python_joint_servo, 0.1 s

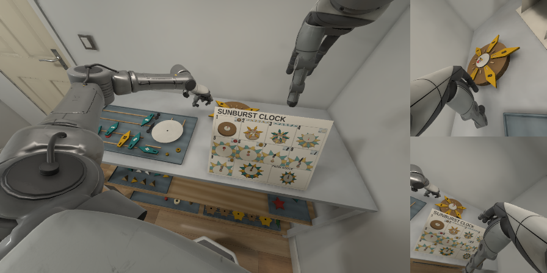R joints 117 48 -65 112 -89 98 -90, 449 3 1325, 0 0 -100, 100 0 0, 104, tips 9 -10 133, 25 112 135, 7 113 135, -11 113 131. L joints 61 64 -72 85 86 -38 -17, 749 360 937, 10 12 -99, -68 73 2, 21, tips 15 -24 123, 17 -77 124, 7 -47 80, -11 -44 71. Torso joints 784. Base. Head 26 49. Camera 126 37 1479, 59 29 -76, 44 -90 0
right.servo_j([2.045, 0.834, -1.135, 1.953, -1.561, 1.709, -1.571])
right.gripper.move(0.104)
right.move_thumb(0.009, -0.010, 0.133)
right.move_index(0.025, 0.112, 0.135)
right.move_middle(0.007, 0.113, 0.135)
right.move_ring(-0.011, 0.113, 0.131)
left.servo_j([1.067, 1.112, -1.256, 1.486, 1.499, -0.664, -0.290])
left.gripper.move(0.021)
left.move_thumb(0.015, -0.024, 0.123)
left.move_index(0.017, -0.077, 0.124)
left.move_middle(0.007, -0.047, 0.080)
left.move_ring(-0.011, -0.044, 0.071)
torso.move(0.784)
base.move(0.000, 0.000, 0.000)
head.move(0.454, 0.857)

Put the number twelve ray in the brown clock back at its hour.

left.servo_j([0.983, 1.230, -1.157, 1.538, 1.771, -0.739, -0.666])
left.move_thumb(0.015, -0.025, 0.123)
left.move_index(0.017, -0.078, 0.124)
left.move_middle(0.007, -0.047, 0.079)
